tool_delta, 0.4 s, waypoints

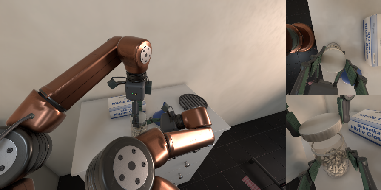R -15 493 342, -86 50 11, 13 0 99, 75. L -21 383 343, 0 100 0, 12 0 99, 71. Camera 544, 0 62 78, 100 0 0

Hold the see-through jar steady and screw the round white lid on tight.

R500501500499500500491 L496501504499500500491
